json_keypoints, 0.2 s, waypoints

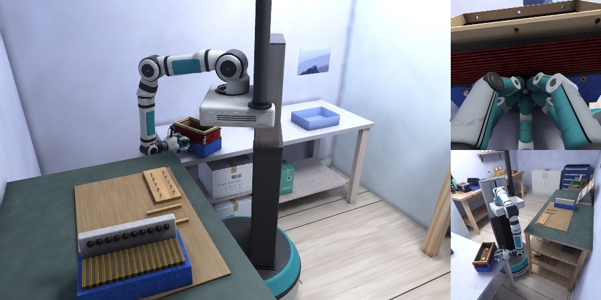R 340 -266 728, -55 -81 -21, -31 43 -85, 17, tips 0 -17 147, 15 -5 147, 9 13 147, -10 13 147, -16 -5 147. Base. Camera -60 1387 1510, 10 -89 -44, -99 -11 -1
{"arm": {"points": [405.8, -169.1, 753.1, 345.6, -274.1, 743.3, 334.1, -258.0, 712.0], "thumb": [0.0, -16.8, 146.7], "index": [15.3, -4.9, 146.5], "middle": [9.4, 13.2, 146.9], "ring": [-9.6, 13.4, 146.7], "little": [-15.8, -5.5, 146.7]}, "base": [0.0, 0.0, 0.000]}

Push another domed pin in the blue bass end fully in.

{"arm": {"points": [412.6, -156.9, 752.5, 352.3, -261.7, 742.3, 341.1, -246.0, 711.7], "thumb": [0.0, -16.6, 146.7], "index": [15.0, -4.9, 146.5], "middle": [9.3, 12.8, 146.9], "ring": [-9.9, 13.7, 147.2], "little": [-15.4, -5.4, 146.7]}, "base": [-0.1, -0.1, 0.000]}
